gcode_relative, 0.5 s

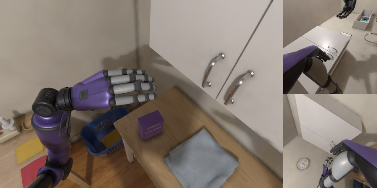R 487 -35 1612, -27 96 11, 96 28 -6, 168, tips 26 -19 216, 37 182 218, 7 183 219, -22 184 213, -49 181 180. L 657 498 1381, 87 -18 -47, -29 57 -77, 162, tips 27 14 217, 36 -170 222, 7 -178 220, -22 -179 213, -49 -178 182. Camera 448 161 1919, 35 51 -79, 81 -58 -1

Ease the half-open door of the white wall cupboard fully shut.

M2
